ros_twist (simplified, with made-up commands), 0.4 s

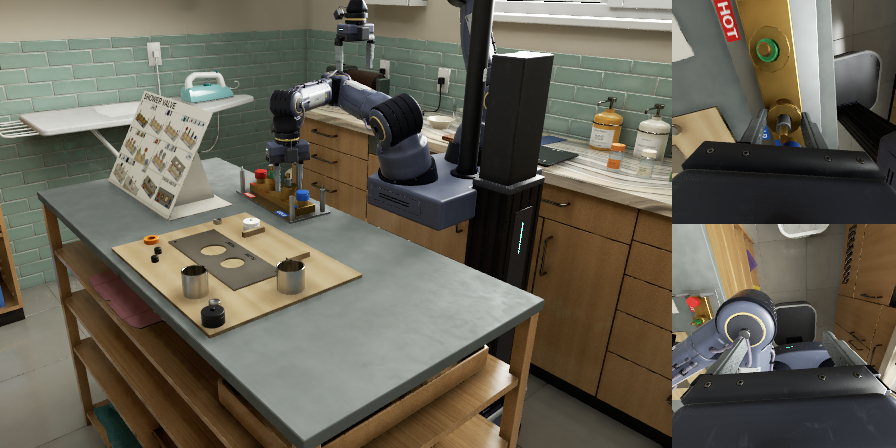R 371 70 346, 0 0 -100, 0 -100 0, 110. L 255 409 64, 0 0 -100, -33 -94 0, 48. Base. Camera -947 1272 563, 70 -60 -38, -65 -76 1

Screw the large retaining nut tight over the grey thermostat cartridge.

right_twist: {linear: {x: 0.000, y: 0.000, z: 0.000}, angular: {x: 0.00, y: 0.00, z: 0.00}}
right_gripper: {position: 0.110}
left_twist: {linear: {x: 0.002, y: 0.000, z: 0.000}, angular: {x: 0.00, y: 0.00, z: -0.18}}
left_gripper: {position: 0.036}
cmd_vel: {linear: {x: 0.000, y: 0.000}, angular: {z: 0.000}}
